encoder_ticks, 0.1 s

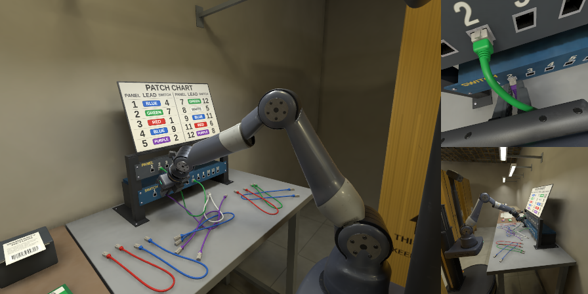R joints -17 39 75 -27 28 38, 687 148 940, 68 -1 -73, -1 -100 0, 10. Torso joints 404. Base. Camera -24 585 1298, 66 -71 -22, -74 -68 -3
1851,2486,2899,1741,2363,2476,10,404,0,0,2048

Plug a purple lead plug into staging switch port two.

1855,2502,2875,1746,2362,2466,0,404,0,0,2048
